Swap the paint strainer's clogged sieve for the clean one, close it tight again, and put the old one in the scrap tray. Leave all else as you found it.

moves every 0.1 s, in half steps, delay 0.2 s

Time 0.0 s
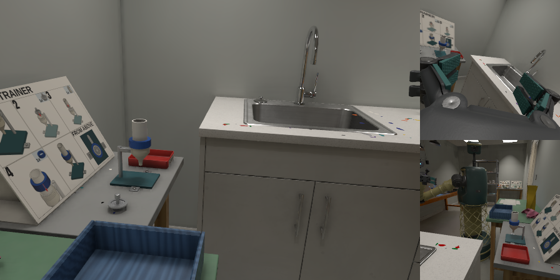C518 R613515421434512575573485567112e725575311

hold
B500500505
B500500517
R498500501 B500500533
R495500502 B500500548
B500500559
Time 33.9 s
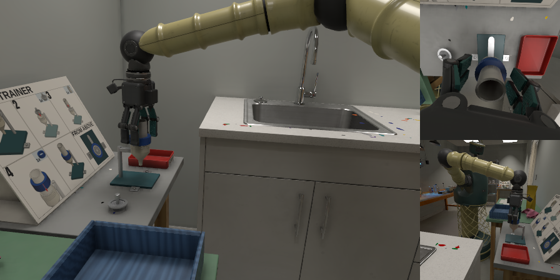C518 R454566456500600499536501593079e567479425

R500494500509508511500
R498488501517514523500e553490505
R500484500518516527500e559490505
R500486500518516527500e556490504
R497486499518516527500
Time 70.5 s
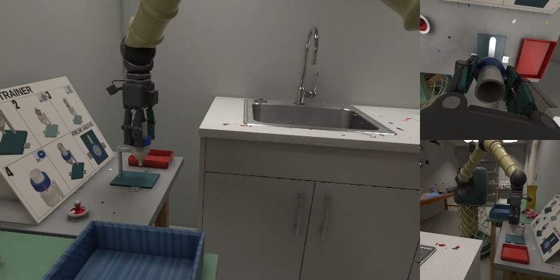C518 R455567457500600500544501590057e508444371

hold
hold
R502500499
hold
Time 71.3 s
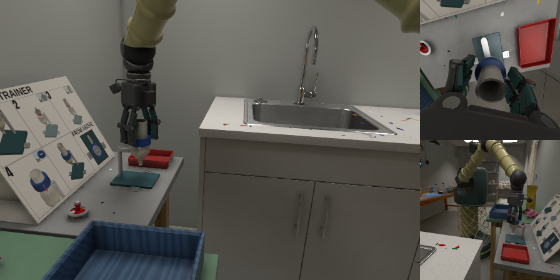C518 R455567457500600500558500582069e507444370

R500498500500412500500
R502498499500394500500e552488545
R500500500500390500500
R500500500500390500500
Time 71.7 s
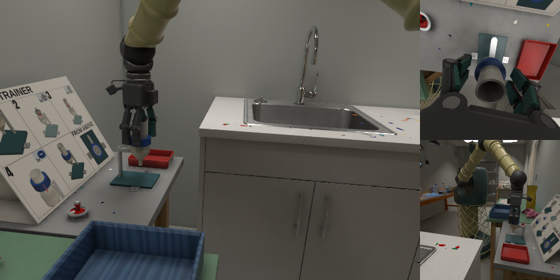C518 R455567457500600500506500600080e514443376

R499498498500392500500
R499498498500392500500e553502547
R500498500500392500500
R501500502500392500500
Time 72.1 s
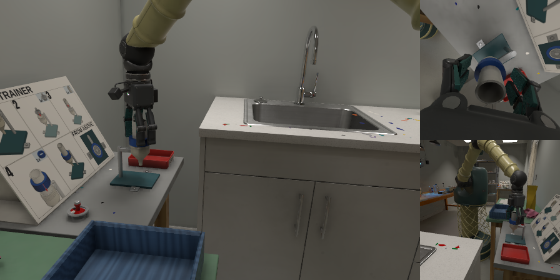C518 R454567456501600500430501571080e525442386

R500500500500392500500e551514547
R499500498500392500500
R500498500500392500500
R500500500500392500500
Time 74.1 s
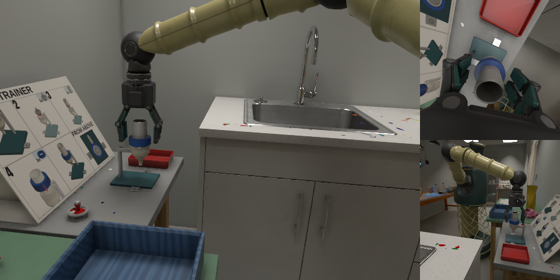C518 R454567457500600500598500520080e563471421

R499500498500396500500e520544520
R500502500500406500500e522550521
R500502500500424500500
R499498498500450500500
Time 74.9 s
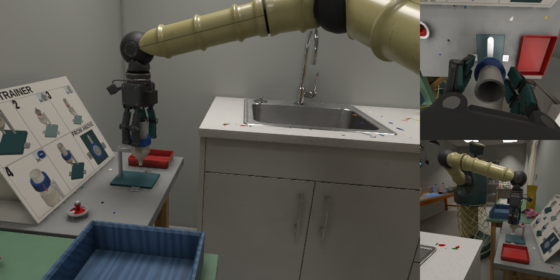C518 R454567456500600500536500593069e567480425

hold
hold
hold
hold
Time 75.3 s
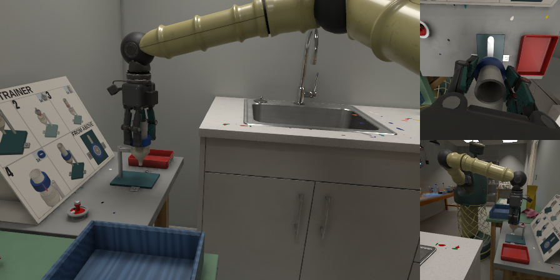C518 R454567456500600499536501593057e567481426

R500498500500544500500e499494498
R500498500500588500500
R497498499500604500500e484460483
R498498501500606500500
R498498501500606500500
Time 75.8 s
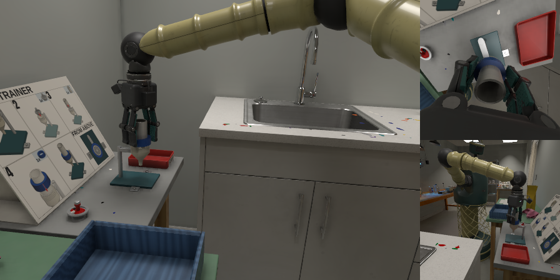C518 R454567456500600499578501563057e565476424

R500498500500606500500
R500498500500606500500
R500498500500604500500
R501498502500606500500e484472483
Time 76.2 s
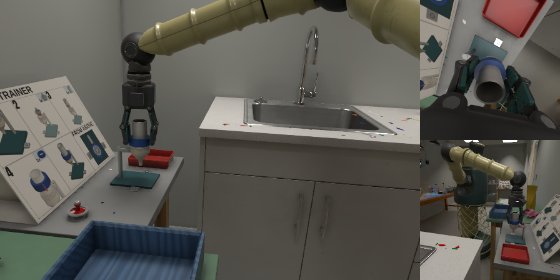C518 R454567456500600499599500487057e561469420

R501498502500608500500
R501498502500608500500e480470478
R501498502502610499500
R503496501502610499500e476468476
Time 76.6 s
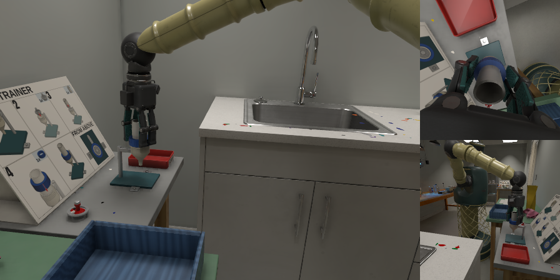C518 R454568456499600500559500419057e557462416

R503496501500610500500
R503496501500610500500
R503496501499610498500
R503496501499610498500e464470468
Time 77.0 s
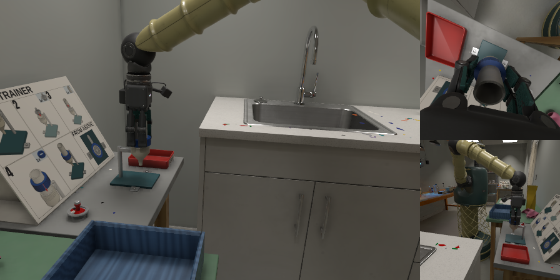C518 R454568457499600500479500402057e551455410

R503496501499610498500
R503496501499608498500
R502496499500608500500
R501496497500610500500e457478462
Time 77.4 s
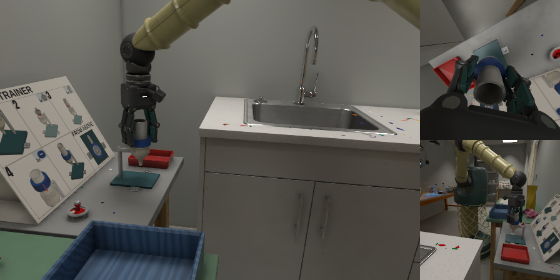C518 R454568457500600501413500450057e542449402

R501496497498610501500
R501496497498610501500
R501496497500608500500
R501496497500608500500
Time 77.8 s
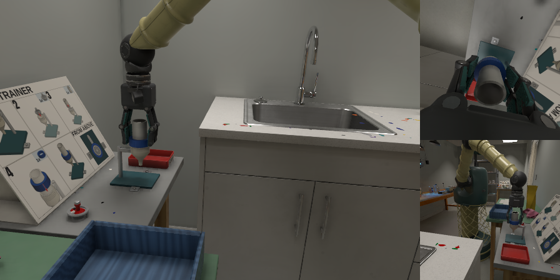C518 R454568457500600500405500531057e533445393

R498496496500610500500e452492455
R498496496500610500500
R498496496500608500500
R498496496499608498500
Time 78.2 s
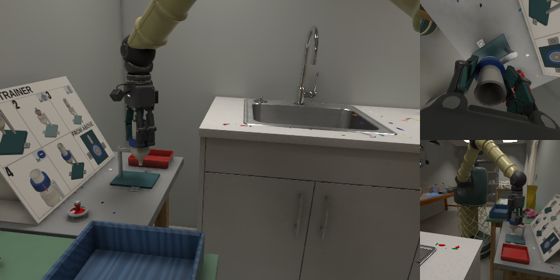C518 R455568457500600499460500592057e522443383

R498496496499608498500e448506455
R498496496499598498500
R499496498499580498515
R497496499500550500512
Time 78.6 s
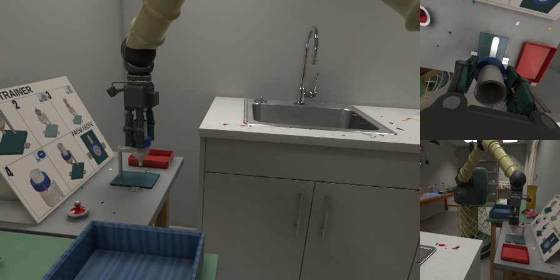C518 R455568457500600500538500593057e511444374

R499498498500520500500
hold
hold
hold
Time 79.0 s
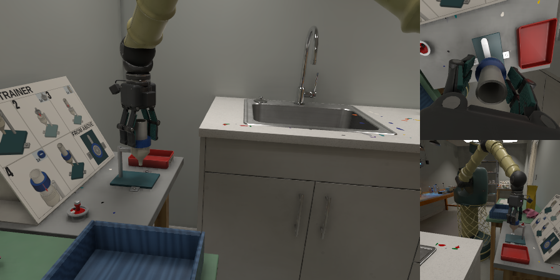C518 R455567457500600500558500581069e507445371

R502498499
hold
hold
hold
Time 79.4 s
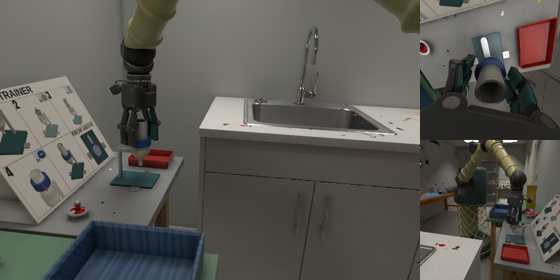C518 R455567457500600500558500582069e508444371

R497498497
hold
R497500497
R497500499
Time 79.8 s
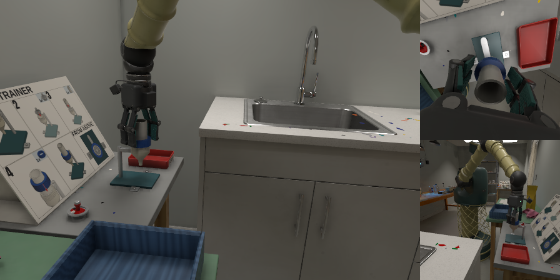C518 R455567457500600500558500582069e507445371

hold
hold
R499498498500492500511
R499500498500454500500e525494522
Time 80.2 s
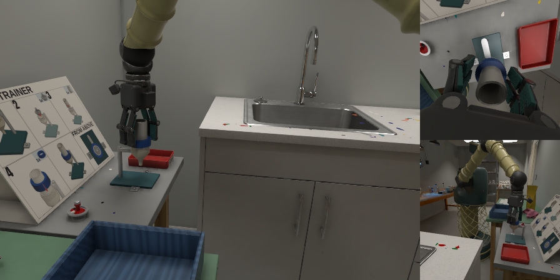C518 R454567457500600500558500582069e507445371

R500500500500414500500
R503498501500394500500
R500498500500390500500
R499500498500390500500e554496548
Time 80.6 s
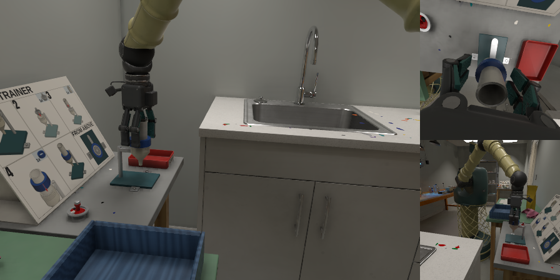C518 R454567457500600500506500600080e515443377

R500500500500392500500
R501498502500392500500
R500498500500392500500e553508547
R499498498500392500500
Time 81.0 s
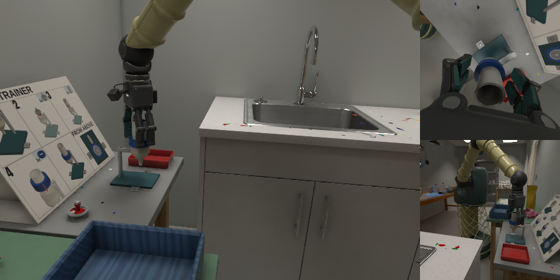C518 R454568457501600500430500571080e525443387

R502500499500392500500
R500500500500392500500
R500500500500392500500e551522546
R500500500500390500500
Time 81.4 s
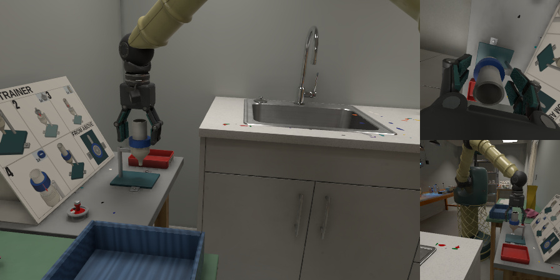C518 R454567456501600500400501496080e536446396

R502500499500390500500
R499500498500392500500
R499500498500392500500e541532539
R500500500500392500500
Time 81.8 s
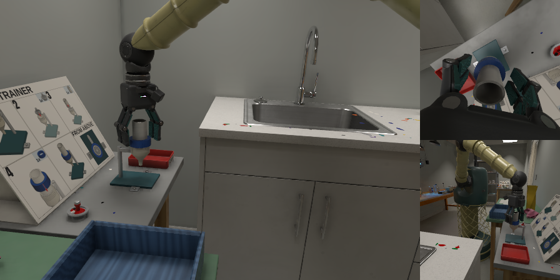C518 R454568456500600501437501423080e546451405

R500500500500392500500
R499500498500392500500e533534531
R499498498500390500500
R502500499500392500500
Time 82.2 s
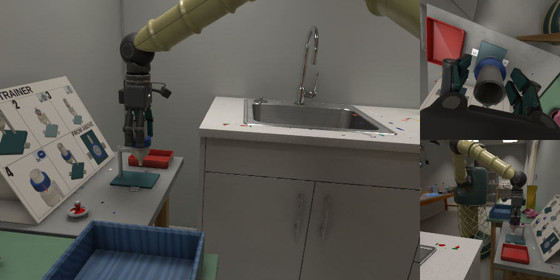C518 R454568456500600500515500401080e554458413

R500500500500392500500e526532524
R499500498500394500500
R500500500500396500500
R499500498500396500500e520532520
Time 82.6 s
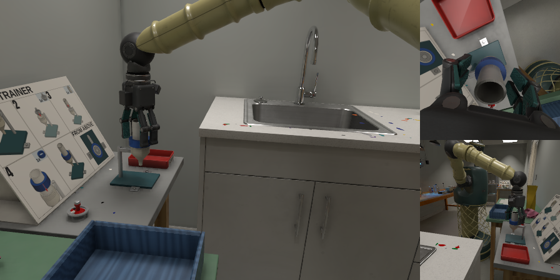C518 R454568456500600500583500444080e559465418

R499500498500396500500
R500500500500396500500
R499500498500396500489e515528513
R499500498500396500500
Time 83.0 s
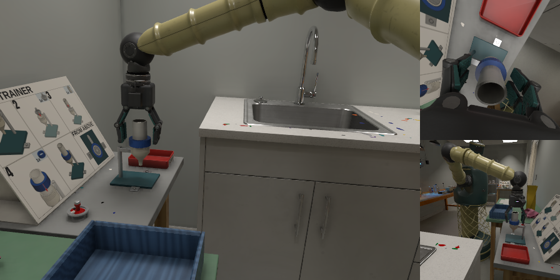C518 R454568457500600499598500520080e562471421

R499500498500396500500e517542519
R500500500500408500500e520550522
R502502499500424500500
R502500499500450500500
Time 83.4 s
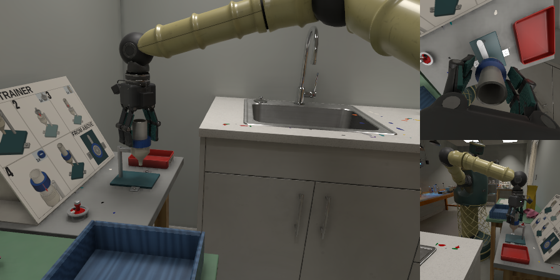C518 R454568456500600499556500583069e566480425

R498498496500478500500
hold
R499500498500500500478
hold
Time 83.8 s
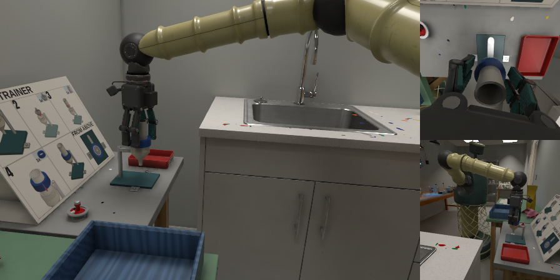C518 R454568456500600499536500593069e566481426

hold
R499498498
hold
hold
hold
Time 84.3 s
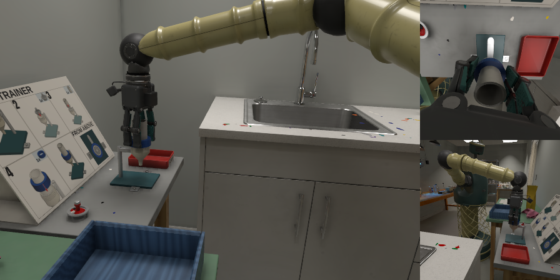C518 R454568456500600500536500593056e566481426

hold
R502498499
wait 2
R502498499500546500500
R502498499500590500500
R502498499500604500500e488460483
R502498499500604500500
R502498499500604500500
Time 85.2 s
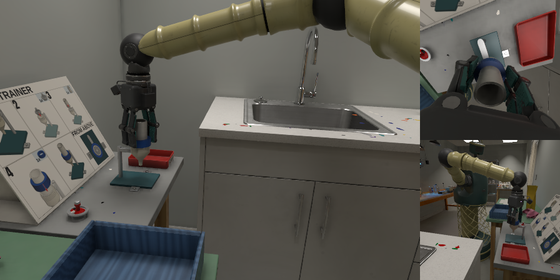C518 R454568457500600500578500562056e565476424

R502498499500606500500
R501498497501606502500e490472487
R501498497501604502500
R499498498500604500500
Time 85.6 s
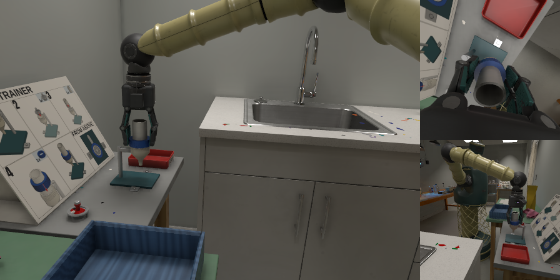C518 R454568457500600500599500487056e561470420

R499496498500604500500e484474483
R499496498501604502500
R499496498500608500500
R499496498500610500500
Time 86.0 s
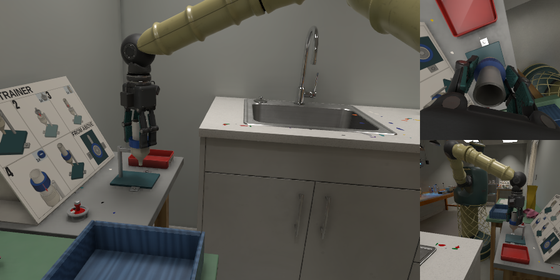C518 R454568457500600500560500420056e558464417

R497496499500610500500e474468474
R497496499500608500500
R497496499500608500500
R497496499500610500500e467470469
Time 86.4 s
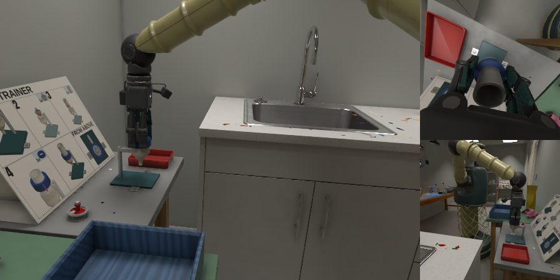C518 R455568457500600500481500402056e551456411

R497496499500610500500
R498496501500610500500
R498496501500608500500e459474461
R498496501500610500500
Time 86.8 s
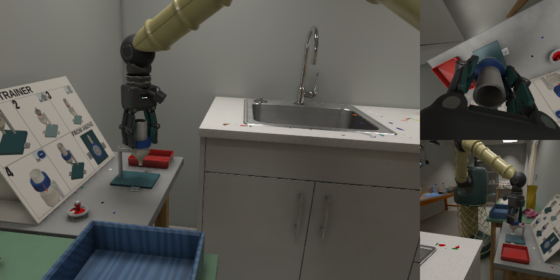C518 R455568456500600500414500449056e543450403

R498496501500610500500e458478459
R500496500500608500500
R500496500502608499500
R500496500502610499500e451486454
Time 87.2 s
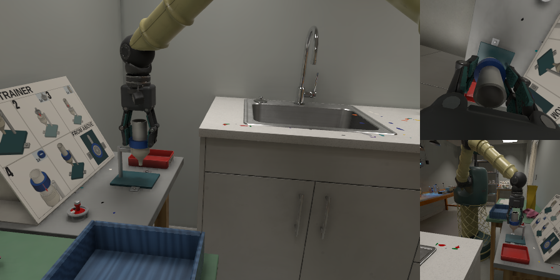C518 R454569456500600499404500529056e534445395

R502496499502610499500
R503496501502608499500
R500496500502608499500
R502496499501610497500e449500454
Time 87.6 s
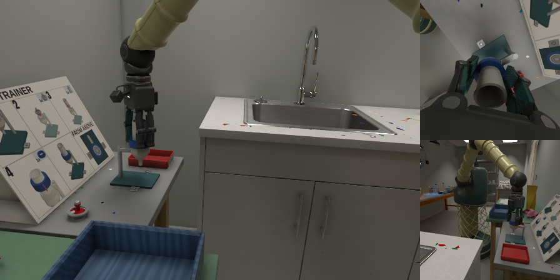C518 R454569457500600499458501591056e523443385

R502496499499610498500
R501496497500592500500
R499496498499558498500
R501496497499534498500
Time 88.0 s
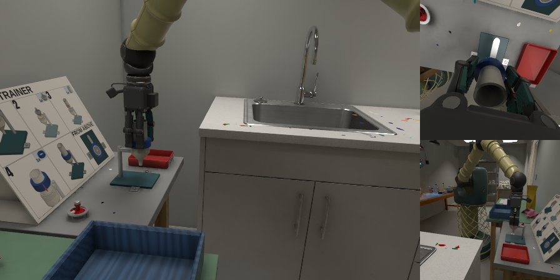C518 R454569457499600500532500595058e513444376

hold
hold
R499498498
hold
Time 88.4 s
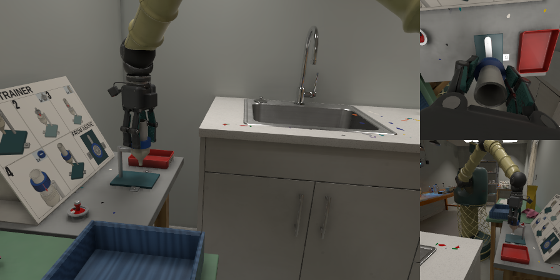C518 R455568457500600500545500589056e511444374

R499498498500506500500
R499498498500514500500
R499498498500516500500
hold
hold
